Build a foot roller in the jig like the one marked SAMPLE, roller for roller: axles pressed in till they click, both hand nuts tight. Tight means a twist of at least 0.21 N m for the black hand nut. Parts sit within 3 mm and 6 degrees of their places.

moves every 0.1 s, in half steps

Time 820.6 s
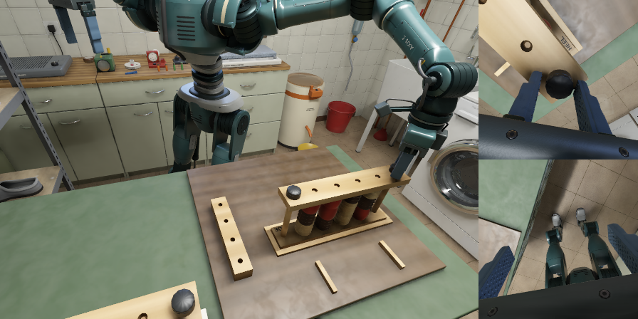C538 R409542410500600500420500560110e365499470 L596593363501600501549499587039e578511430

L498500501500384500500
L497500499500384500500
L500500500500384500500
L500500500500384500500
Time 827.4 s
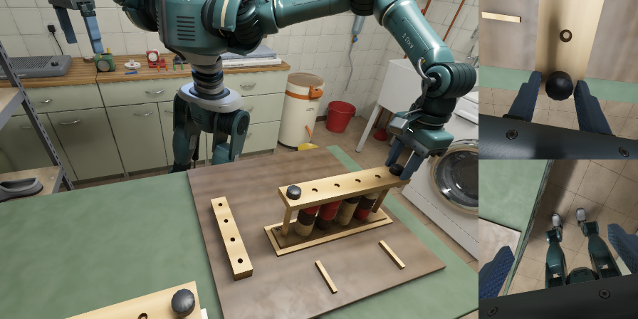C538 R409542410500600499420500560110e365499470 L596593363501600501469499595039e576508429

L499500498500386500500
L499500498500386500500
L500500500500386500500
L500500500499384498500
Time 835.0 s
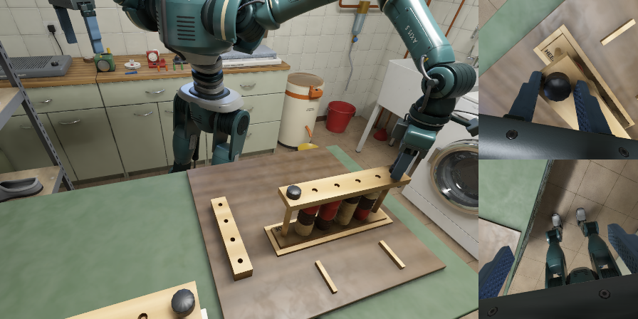C538 R409542410500600500420500560110e365499470 L596593363501600501452501412039e570499421

L500500500500464500500
L500500500500514500500
L499500498500564500500
L499500498500594500500
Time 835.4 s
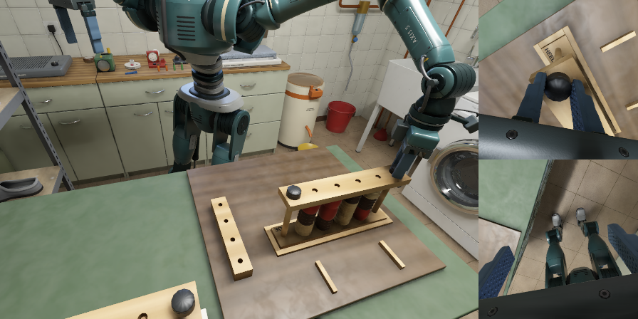C538 R409542410500600500420500560110e365499470 L596593363501600501450501413029e570500422

L500500500500608500500
L500500500500610500500
L500500500500610500500
L500500500500610500500
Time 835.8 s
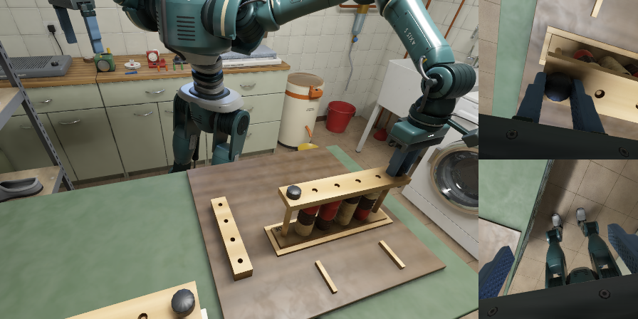C538 R409542410500600500420500560110e365499470 L596593363501600501404501473029e573503425

L500500500500610500500
L500500500500610500500e513520515
L501500502500612500500
L501500502500610500500
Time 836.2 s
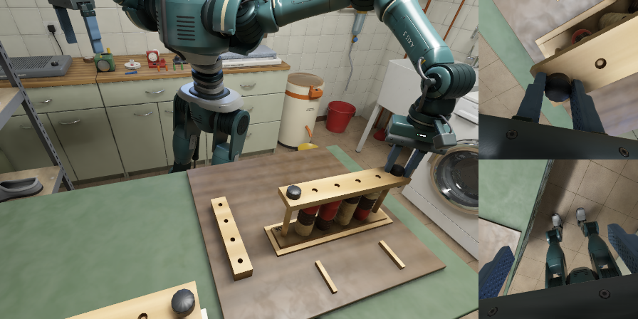C538 R409542410500600500420500560110e365499470 L596593363501600500413501549029e575507428

L501500502500612500500
L502500499500614500500
L502500499500614500500
L500500500501610502500
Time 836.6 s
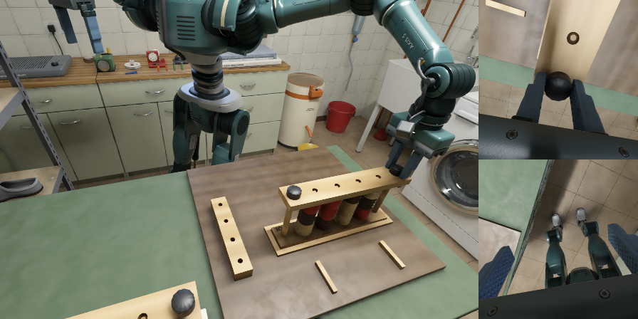C538 R409542410500600500420500560110e365499470 L596593363501600501473500596029e577509430

L500500500500602500500e507516508
L500500500500588500500
L500500500500556500500
hold
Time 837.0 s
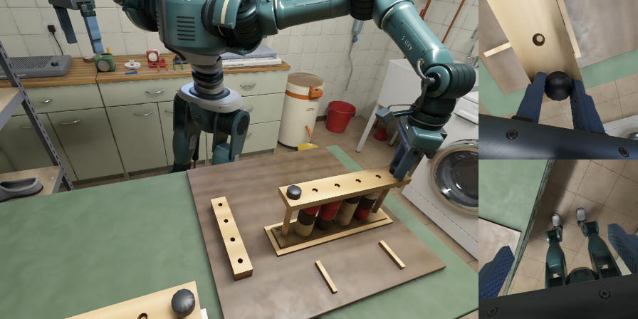C538 R409542410500600499420500560110e365499470 L596593363501600501531499595029e578512431

hold
L499500498500502500500
hold
hold
L500500500500530500500
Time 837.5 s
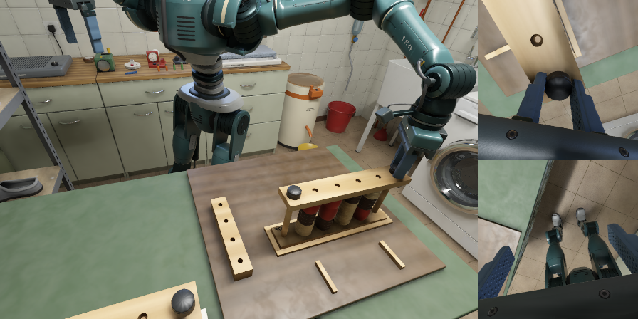C538 R409542410500600499420500560110e365499470 L596593363501600501534499594029e578512431

L500500500500558500500
L500500500500560500500
L500500500500542500500
L499500498500524500500
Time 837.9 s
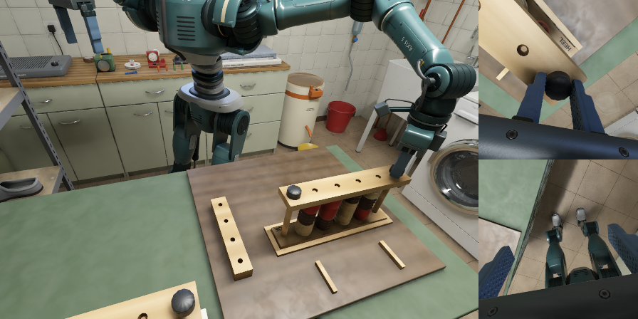C538 R409542410500600500420500560110e365499470 L596593363501600501564499577029e578513431

hold
hold
L500498500500502500518
L500494500
